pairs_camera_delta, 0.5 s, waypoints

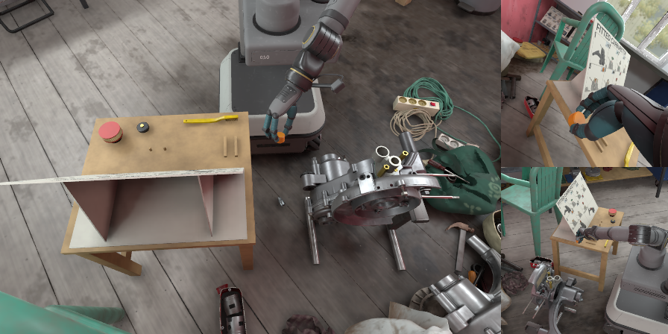R 71 -79 688, 0 73 68, -82 39 -41, 20, tips 13 22 105, 21 54 105, 5 55 105. Base. Camera 1099, -1 -48 -88

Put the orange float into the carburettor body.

position x=+211 y=+1 z=-7 rotation rx=+12.7 ry=-7.9 rz=-13.8 grip=-15 thumb thumb_x=+1 thumb_y=+6 thumb_z=-1 index index_x=-1 index_y=-3 index_z=-1 middle middle_x=+0 middle_y=-3 middle_z=-1
